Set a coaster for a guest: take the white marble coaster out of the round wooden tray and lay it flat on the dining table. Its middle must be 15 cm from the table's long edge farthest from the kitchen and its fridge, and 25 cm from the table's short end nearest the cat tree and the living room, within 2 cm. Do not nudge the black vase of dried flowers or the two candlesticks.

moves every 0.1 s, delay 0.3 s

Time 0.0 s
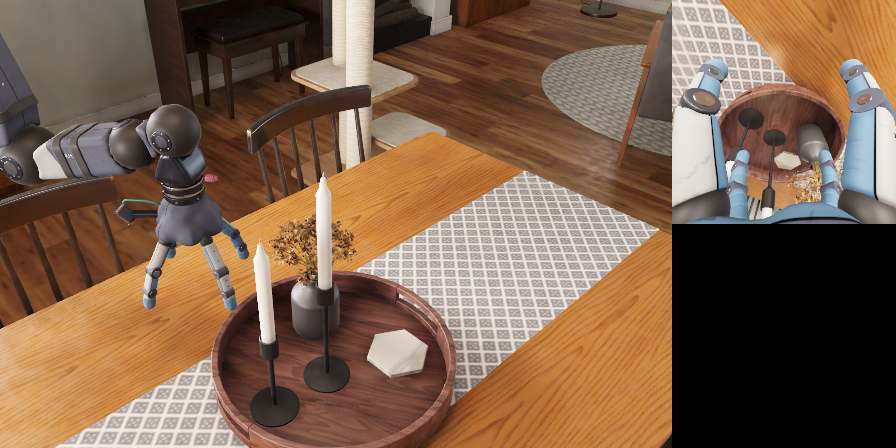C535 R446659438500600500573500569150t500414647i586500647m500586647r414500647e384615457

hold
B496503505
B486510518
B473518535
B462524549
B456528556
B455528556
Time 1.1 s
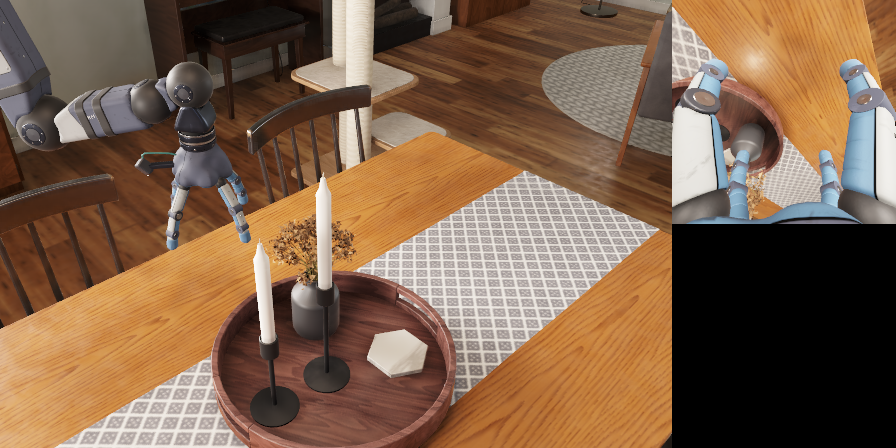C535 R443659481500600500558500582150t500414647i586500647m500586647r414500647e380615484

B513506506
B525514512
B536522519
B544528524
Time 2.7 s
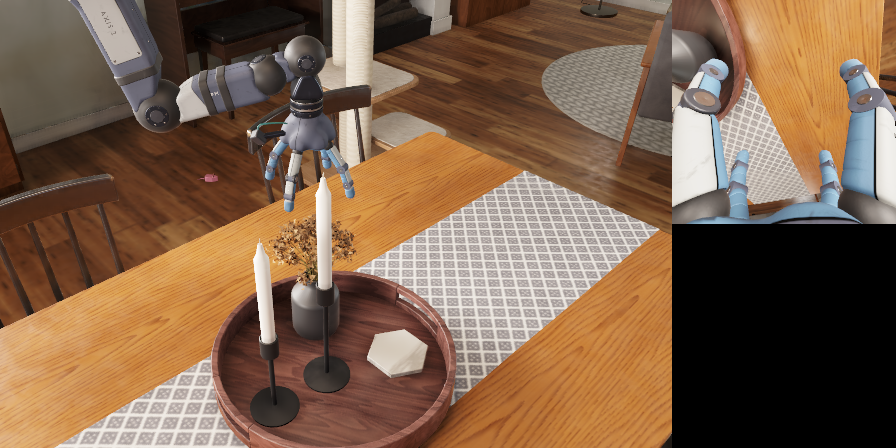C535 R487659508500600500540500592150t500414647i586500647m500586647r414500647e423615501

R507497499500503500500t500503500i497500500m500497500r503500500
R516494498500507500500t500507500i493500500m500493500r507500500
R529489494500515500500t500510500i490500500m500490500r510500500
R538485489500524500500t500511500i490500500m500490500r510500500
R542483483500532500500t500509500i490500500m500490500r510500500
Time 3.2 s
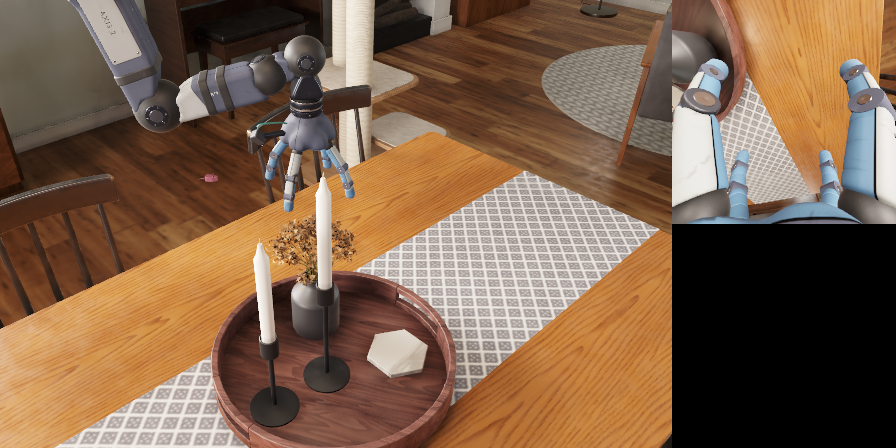C535 R488658508500600500541500591150t500415647i585500647m500585647r415500647e424615501

R539483477500537500500t500507500i489500500m500489500r511500500
R534484473500539500500t500505500
R530485470499540500500t500505500i496500500m500496500r504500500
R526486467499541499500t500501500
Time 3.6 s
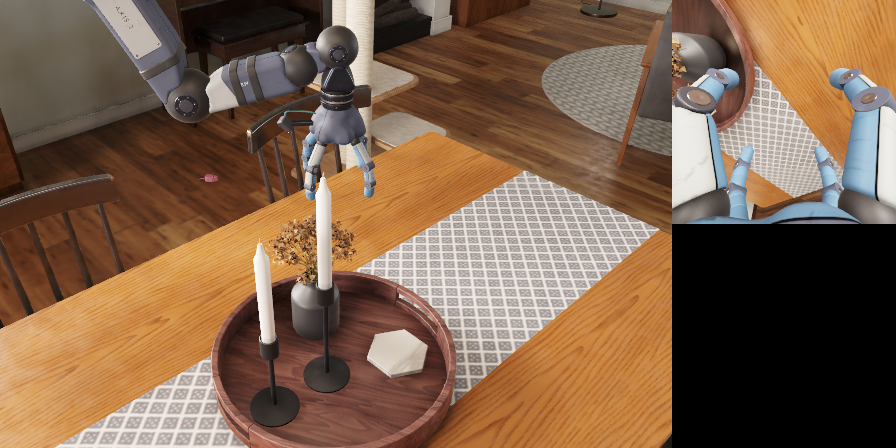C535 R503653503500600500570500572130t500428647i573500647m500573647r427500647e439609500

R524486463500540499500t500502501i489500500m500489500r511500500
R521487458500539500500t500497500i500500499m500500499r500500499
R520488454499537500500t500501500i500500499m500500499r500500499
R518489450499533500500t500503499i504500500m500504500r496500500
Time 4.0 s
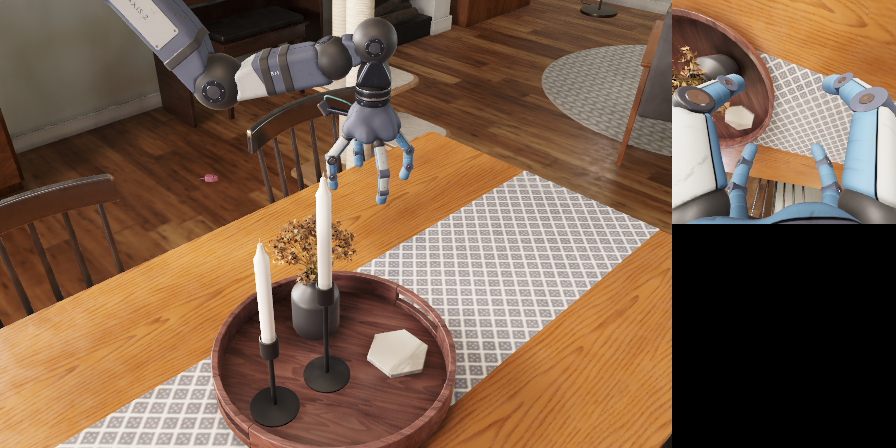C535 R517646490500600500598500519116t500433647i566500647m500566647r434500647e452601495

R516489447500528499500
R514490444500518499500
R512492444499509500500
R510493449
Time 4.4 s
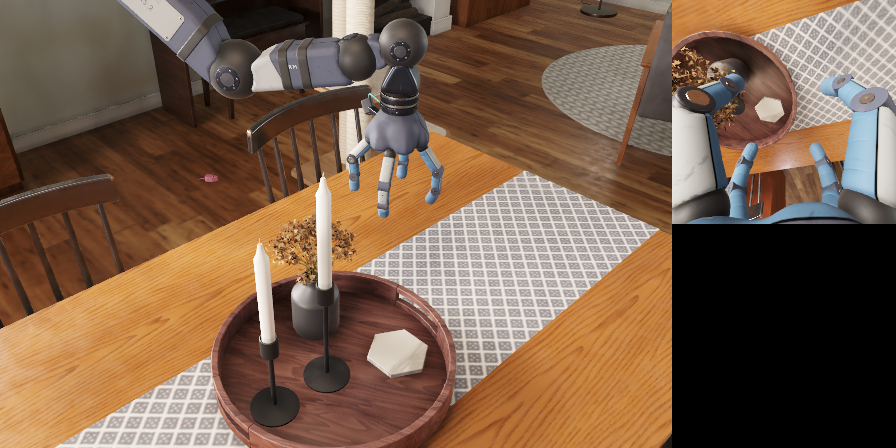C535 R525641470499600500593501464114t500434647i564500646m500564646r436500646e462592485

R508495459
R505498472
R503499483500500499500
R501500493
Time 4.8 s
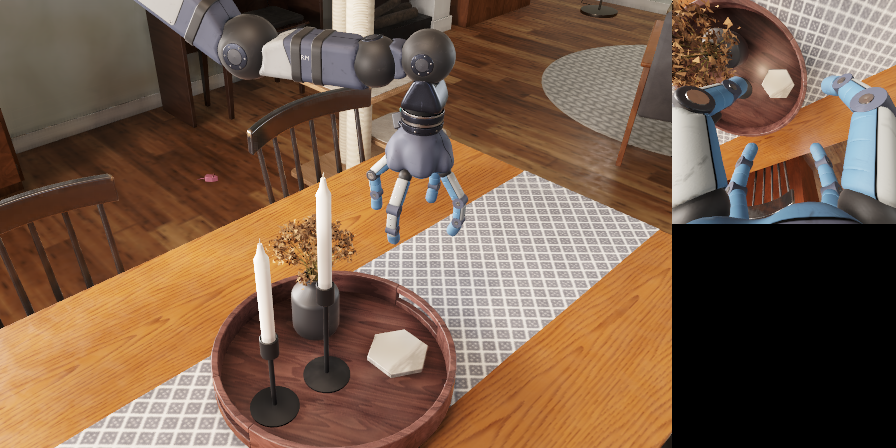C535 R531637446499600500585501447112t500436647i564500647m500564647r436500647e469578471

R501499498
hold
hold
hold
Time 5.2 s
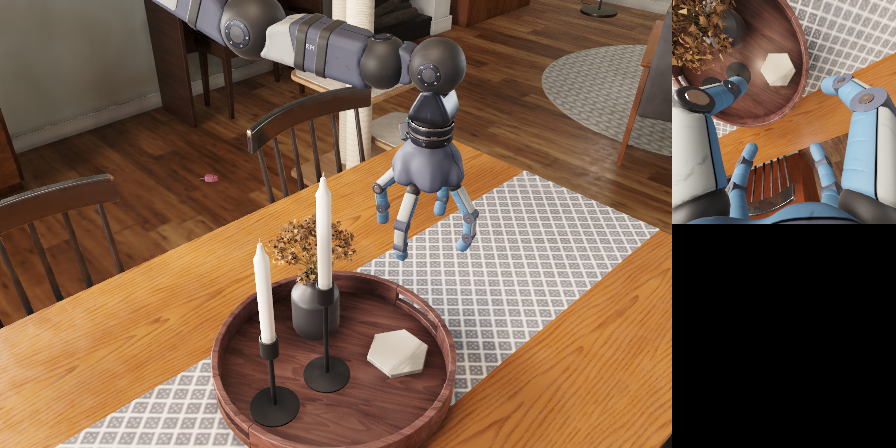C535 R532636438500600500585500447112t500436647i564500647m500564647r436500647e472569466

R500503501
R500508500e500508500
R500514500e500516500
R499519500e500520500
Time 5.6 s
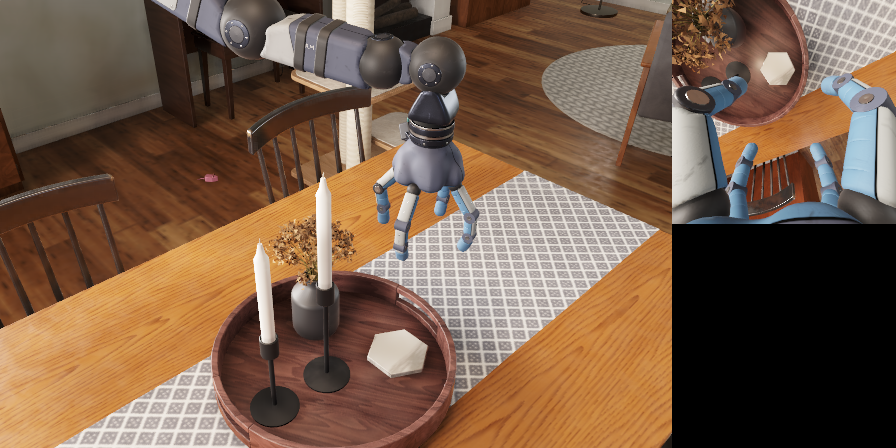C535 R532636438500600500585500447112t500436647i564500647m500564647r436500647e472569466

R500523500e500518500
R500525500e501517499
R500521500e501518499
R500518500e500519500
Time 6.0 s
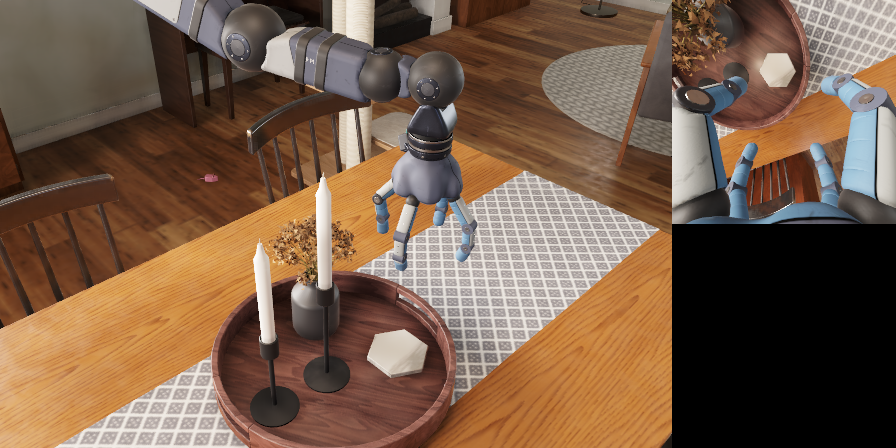C535 R532642438500600500585500447112t500436647i564500647m500564647r436500647e471575466

R500517500e500518500
R500517500e501517500
R501517500e501517500
R501519500e501519500
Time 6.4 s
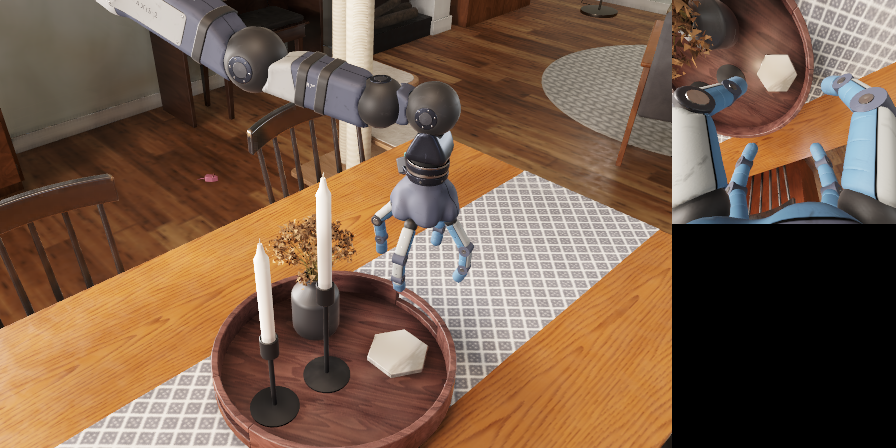C535 R532652438500600500585500447112t500436647i564500647m500564647r436500647e471583466

R500520500e500521500
R499519500e500521500
R500518500e500519500
R500519500e500518500
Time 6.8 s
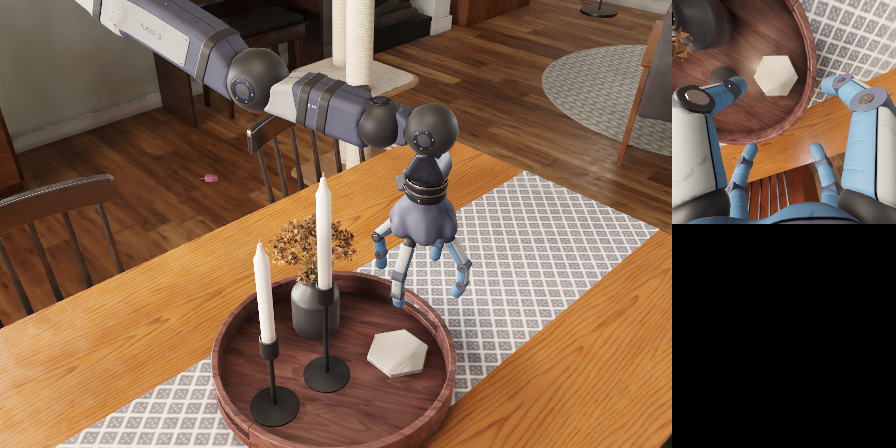C535 R532660438500600500585500447112t500436647i564500647m500564647r436500647e472591466

R500518500e500518500
R500518500e500518500
R500517500e500518500
R500517500e500517500
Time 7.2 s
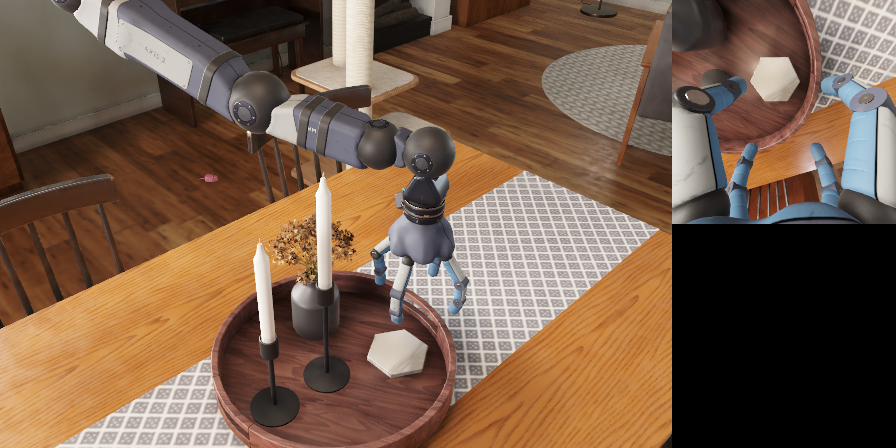C535 R532668438500600500585500447112t500436647i564500647m500564647r436500647e472599466

R500517500e501517500
R500518500e501518500
R500516500e500519500
R500512500e500520500
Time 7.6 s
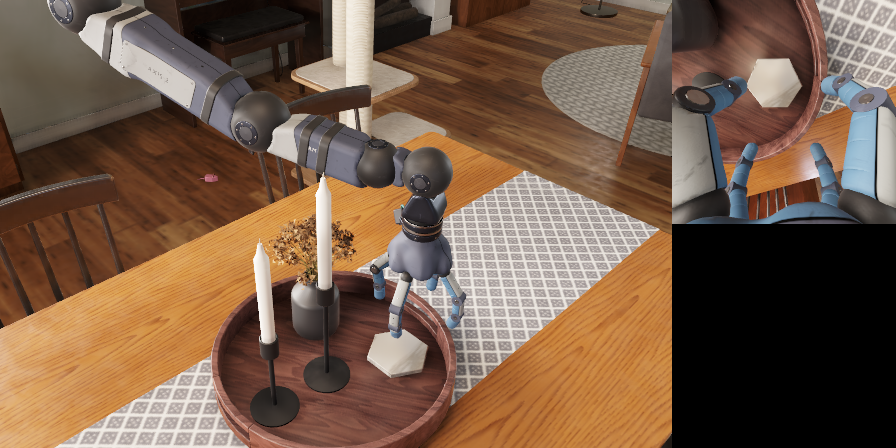C535 R532676438500600500585500447112t500436647i564500647m500564647r436500647e472607466

R500507500e500514500
hold
hold
hold
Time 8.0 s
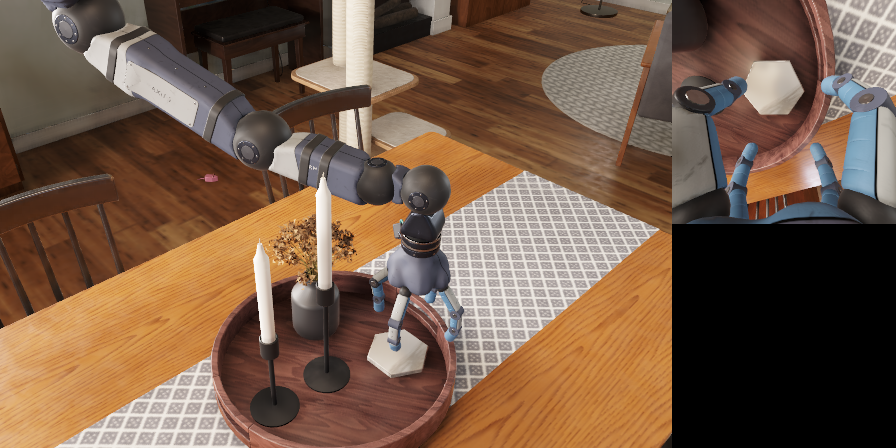C535 R532683438500600500585500447112t500436647i564500647m500564647r436500647e471615466

hold
R493511502
R486523504
R485533505
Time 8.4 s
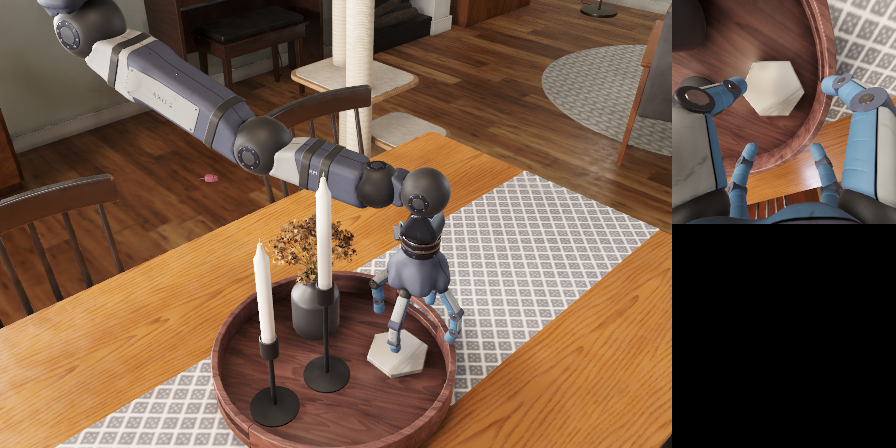C535 R532683438500600500585500447112t500436647i564500647m500564647r436500647e471617466

R493535502500501500500
R497528500
R499517500
R500510500
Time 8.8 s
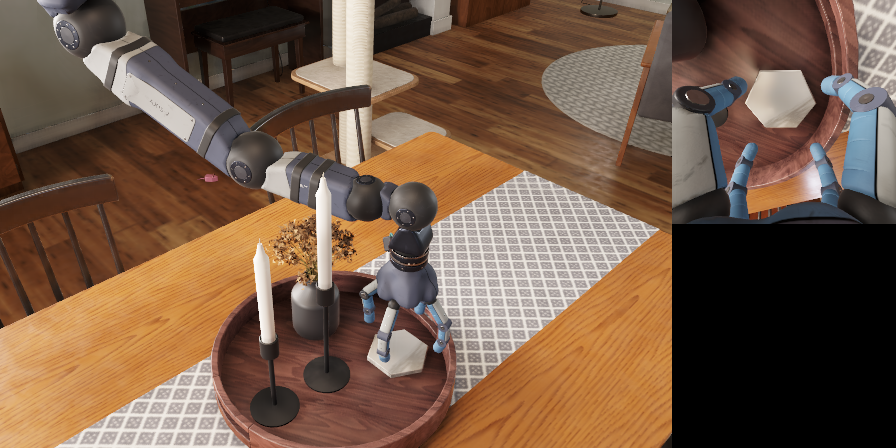C535 R528692439500600500585500447112t500436647i564500647m500564647r436500647e467624467

R501507500
R500505500
hold
R500502500
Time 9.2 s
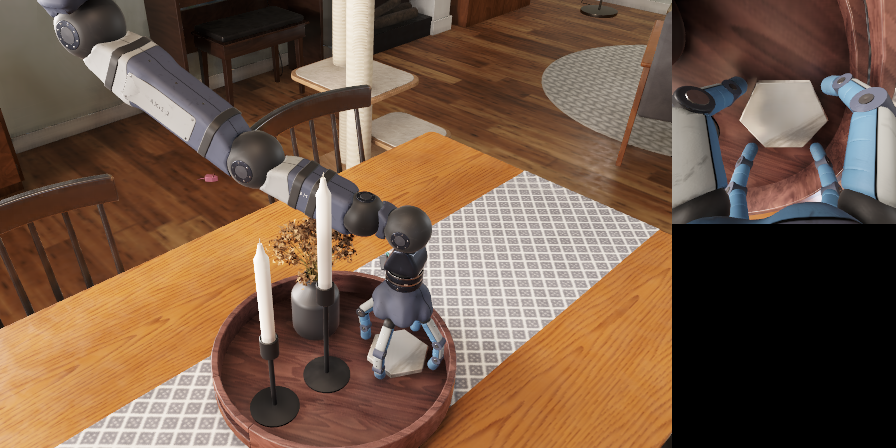C535 R527701439500600500585500447112t500436647i564500647m500564647r436500647e468623467

hold
hold
hold
Rt500505500i497501500m500497500r503501500
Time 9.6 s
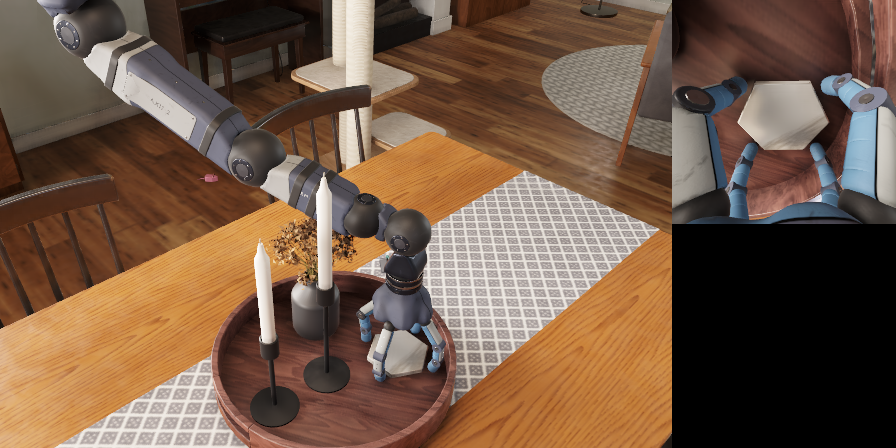C535 R527702439500600500585500447112t500436647i564500647m500564647r436500647e469622467

Rt500508500i494501500m500494500r506501500
Rt500511500i490501500m500490500r510501500
Rt500499500i488501500m500488500r512500500
Rt500498500i497500500m500497500r503500500
R498502501t500506500i488500500m500487500r512500500
